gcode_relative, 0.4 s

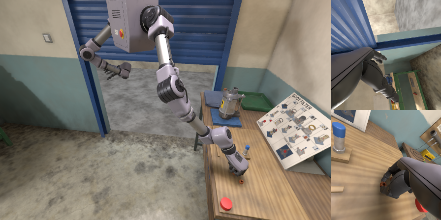R 158 -727 879, 0 0 -100, 31 -95 0, 4, tips 14 32 124, 21 58 126, 5 44 66, -11 40 59, -27 38 53. L -87 464 1054, -83 26 -49, -21 -96 -16, 96, tips 15 12 123, 26 -105 124, 5 -106 125, -16 -106 122, -40 -102 103. Base. Camera -399 -910 1543, 48 69 -54, 83 -56 1

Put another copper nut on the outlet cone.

T1 G91 G1 X34.1 Y35.0 Z51.9 A0.3 B0.1 C9.8 S0.0
T1 M100 (middle) 0.0 1.1 -3.3
T1 M100 (ring) 0.0 1.0 -0.8
T1 M100 (little) -0.3 1.1 -1.8
